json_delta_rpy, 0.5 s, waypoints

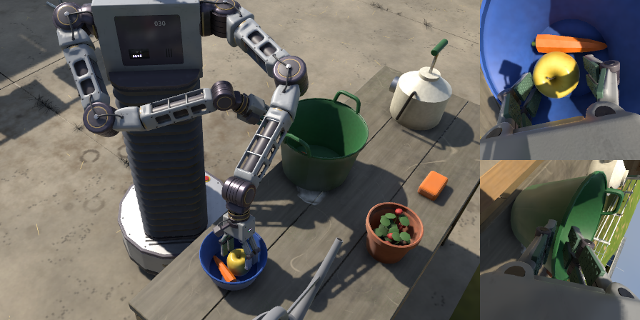R 317 420 213, -4 81 -58, 13 58 80, 24. L 737 253 53, 30 -1 -95, -68 -70 -21, 82. Camera 1501 167 1271, -69 7 -72, 9 100 2

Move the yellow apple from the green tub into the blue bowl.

{"right": {"position": {"x": -4.2, "y": -30.3, "z": 21.6}, "rotation": {"roll": 0.3, "pitch": -0.3, "yaw": 0.0}, "grip": 0.49}, "left": {"position": {"x": -19.6, "y": 1.0, "z": 95.5}, "grip": 0.78}}
